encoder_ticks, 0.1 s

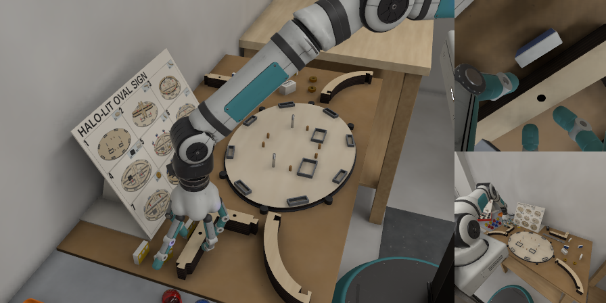R joints -34 74 55 1 51 -141, 625 402 45, 0 0 -100, -99 10 0, 48, tips 0 -32 147, 113 -36 129, 19 26 147, -19 26 146, -113 -37 129. Torso joints 858. Base. Camera 377 1045 786, 22 -77 -60, -96 -27 -1
1661,2895,2670,2058,2623,446,48,0,-32,147,113,-36,129,19,26,147,-19,26,146,-113,-37,129,858,0,0,2048

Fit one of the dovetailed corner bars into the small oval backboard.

1662,2906,2660,2063,2625,436,48,0,-33,146,113,-36,129,19,26,147,-19,26,147,-113,-36,129,858,0,0,2048
